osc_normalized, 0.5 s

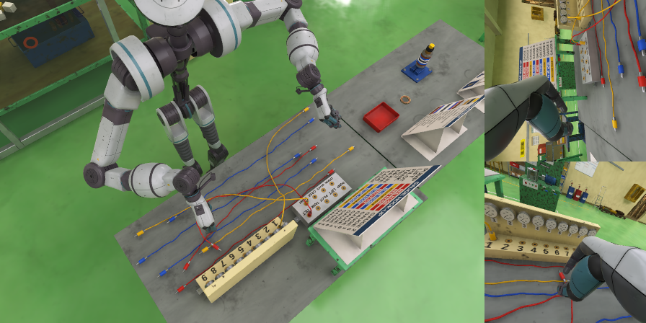R 549 -262 131, 9 17 -98, 91 -42 1, 12, tips 22 35 154, 23 81 155, 9 54 93. L 541 471 224, 59 53 -60, -70 71 -7, 14, tips 21 -34 153, 23 -82 154, 9 -54 93. Base. Camera 1021 -468 1580, -38 30 -88, 62 78 0

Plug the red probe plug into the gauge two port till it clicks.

[0.046, -0.023, -0.014, -0.187, 0.052, 0.462, 0.79, 0.000, 0.000, 0.000, 0.000, 0.000, 0.000, 0.000, 0.000, 0.000, 0.000, 0.000, 0.000, 0.000, 0.000, 0.000, 0.76, 0.000, 0.000, 0.000, 0.000, 0.000, 0.000, 0.000, 0.000, 0.000, 0.000, 0.000, 0.000]
